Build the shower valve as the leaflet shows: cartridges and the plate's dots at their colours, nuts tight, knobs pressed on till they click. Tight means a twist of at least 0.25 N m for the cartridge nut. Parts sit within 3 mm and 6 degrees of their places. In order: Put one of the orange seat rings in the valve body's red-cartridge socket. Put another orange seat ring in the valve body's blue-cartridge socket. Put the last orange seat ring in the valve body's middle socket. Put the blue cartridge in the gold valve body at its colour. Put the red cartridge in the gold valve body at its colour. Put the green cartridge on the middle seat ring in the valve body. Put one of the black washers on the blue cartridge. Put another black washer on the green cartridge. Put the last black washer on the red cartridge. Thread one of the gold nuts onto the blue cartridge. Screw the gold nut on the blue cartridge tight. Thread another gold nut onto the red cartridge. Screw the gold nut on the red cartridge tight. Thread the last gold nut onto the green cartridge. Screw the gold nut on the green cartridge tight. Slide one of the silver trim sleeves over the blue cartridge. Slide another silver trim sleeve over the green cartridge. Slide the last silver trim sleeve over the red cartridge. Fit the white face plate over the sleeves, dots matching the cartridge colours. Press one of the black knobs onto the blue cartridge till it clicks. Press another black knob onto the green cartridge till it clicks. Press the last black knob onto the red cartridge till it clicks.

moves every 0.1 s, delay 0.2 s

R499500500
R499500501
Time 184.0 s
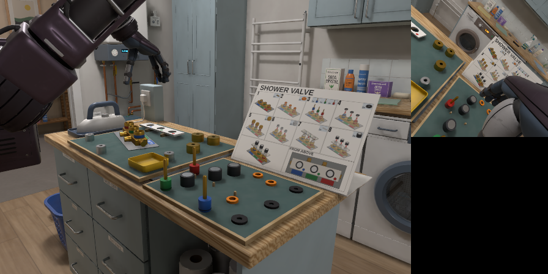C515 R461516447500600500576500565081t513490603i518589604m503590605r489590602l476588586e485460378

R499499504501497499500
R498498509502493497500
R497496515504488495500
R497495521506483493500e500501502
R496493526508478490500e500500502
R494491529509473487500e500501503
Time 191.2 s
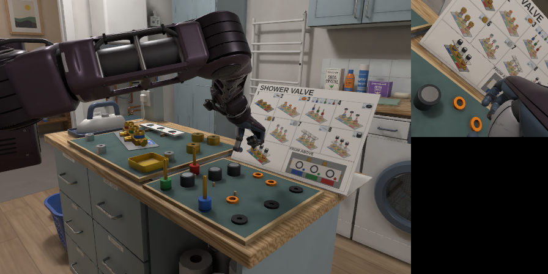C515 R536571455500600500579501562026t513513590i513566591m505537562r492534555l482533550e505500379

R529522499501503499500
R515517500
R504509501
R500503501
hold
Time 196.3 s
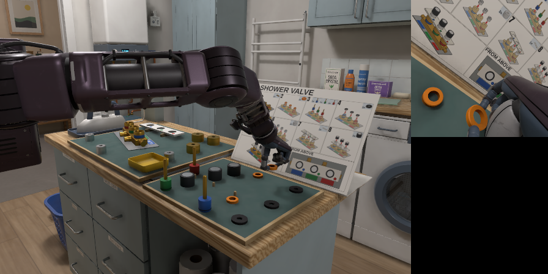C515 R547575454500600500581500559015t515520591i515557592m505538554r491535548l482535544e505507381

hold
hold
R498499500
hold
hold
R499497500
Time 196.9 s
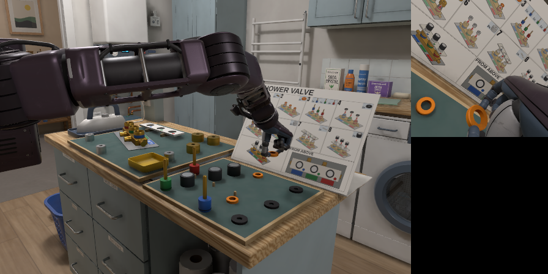C515 R547570454500600500581500559015t515520591i515557592m505538554r491535548l482535544e505505380

R499491500e501494499
R499482500e501485499
R498475500e500476499
R498471500e500474499
R498470500e500474499
R499475500e500478499
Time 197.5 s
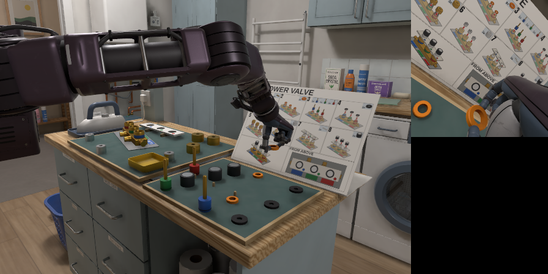C515 R547562454500600500581500559015t515520591i515557592m505538554r491535548l482535544e505496380

R499480500e500480500
R499485500e500482501
R498492500
hold
hold
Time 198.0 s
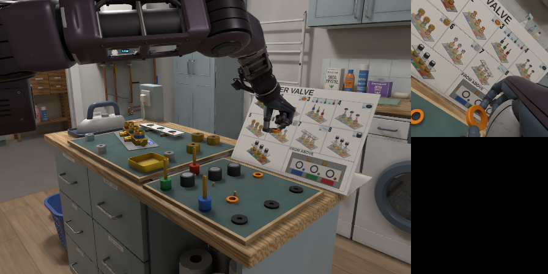C515 R547552454500600500581500559015t515520591i515557592m505538554r491535548l482535544e505487380

hold
hold
hold
B500501503
B502504510
B503507521
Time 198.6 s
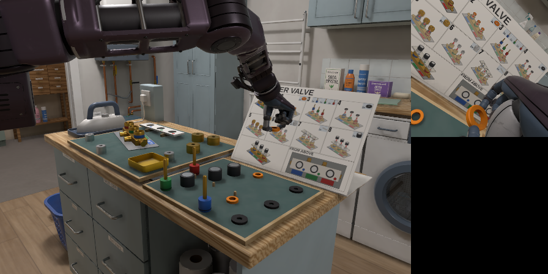C515 R547552454500600500581500559015t515520591i515557592m505538554r491535548l482535544e505487380

B505511532
B506515542
B507518551
B507521559
B508524566
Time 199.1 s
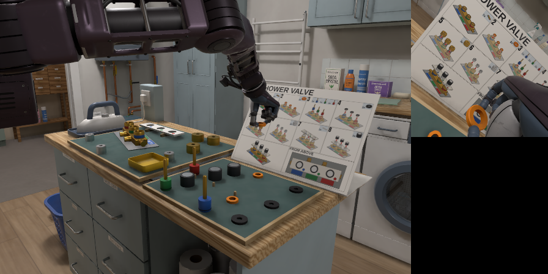C515 R536552476500600500574500567015t515520591i515557592m505538554r491535548l482535544e501487401

B509526572
B510527578
B510529581
B511530583
B511530582
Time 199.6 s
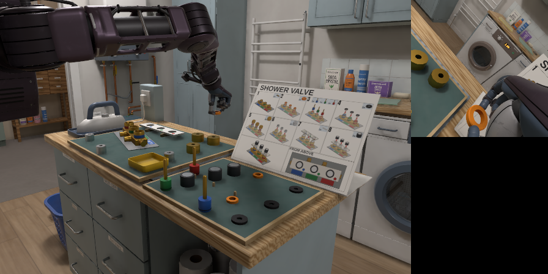C515 R500552522500600500555500584015t515520591i515557592m505538554r491535548l482535544e485487442

R498498499 B510529583
B509528580
B509527577
B509525570
B509523564
